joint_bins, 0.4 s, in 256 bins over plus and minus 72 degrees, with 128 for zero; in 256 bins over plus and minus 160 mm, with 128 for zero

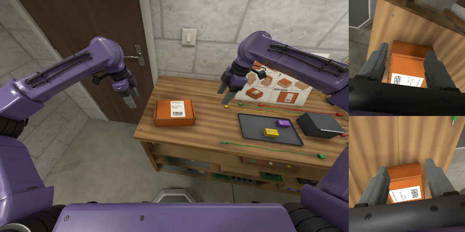R joints 125 48 66 93 -27 -106 -19, 524 -223 193, -1 14 -99, -100 -4 1, 60. L joints 108 48 88 97 -35 -115 1, 511 186 183, 1 -12 -99, 100 4 0, 60. Torso joints 709. Base. Head 0 52. Camera 125 0 558, 61 0 -79, 0 -100 0

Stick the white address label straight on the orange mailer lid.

128 128 128 128 128 128 128 162 129 132 128 129 129 127 125 163 128 128 128 128 128 128
